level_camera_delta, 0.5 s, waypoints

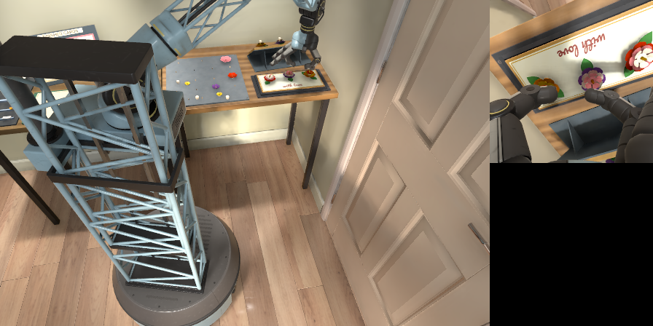R 256 809 1296, -4 100 2, -97 -5 22, 39, tips 0 -33 158, 30 125 157, 0 30 160, -30 125 157. Camera 1691, 0 75 66, 100 0 0

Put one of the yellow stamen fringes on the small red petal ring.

R307499438499474497499t500501500i500500500m500500500r500500500
